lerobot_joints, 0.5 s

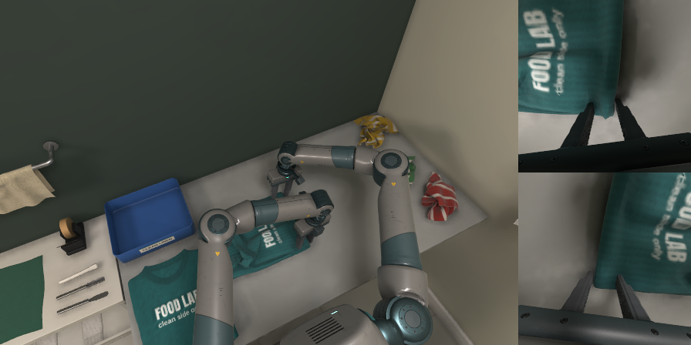R joints 101 37 -110 87 -76 72 -134, 680 -229 18, 1 12 -99, 1 99 12, 47. L joints 99 -17 -101 84 -79 85 -74, 452 -214 17, 0 13 -99, 13 -98 -13, 44. Torso joints 590. Base. Camera 50 120 1119, 56 -23 -79, -43 -90 -4
{"right_j1.pos": 101.4, "right_j2.pos": 37.5, "right_j3.pos": -110.2, "right_j4.pos": 86.8, "right_j5.pos": -75.7, "right_j6.pos": 72.0, "right_j7.pos": -133.9, "right_grip.pos": 37, "left_j1.pos": 98.9, "left_j2.pos": -16.7, "left_j3.pos": -100.8, "left_j4.pos": 84.1, "left_j5.pos": -79.2, "left_j6.pos": 85.0, "left_j7.pos": -73.8, "left_grip.pos": 34, "t1.pos": 590.4, "forward.pos": 0.0, "left.pos": 0.0, "turn_left.pos": 0.0}

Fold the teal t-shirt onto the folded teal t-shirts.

{"right_j1.pos": 101.1, "right_j2.pos": 37.5, "right_j3.pos": -110.3, "right_j4.pos": 86.8, "right_j5.pos": -75.8, "right_j6.pos": 71.8, "right_j7.pos": -134.0, "right_grip.pos": 31, "left_j1.pos": 98.7, "left_j2.pos": -16.4, "left_j3.pos": -100.8, "left_j4.pos": 84.4, "left_j5.pos": -79.5, "left_j6.pos": 84.5, "left_j7.pos": -73.8, "left_grip.pos": 32, "t1.pos": 589.9, "forward.pos": 0.0, "left.pos": 0.0, "turn_left.pos": 0.0}
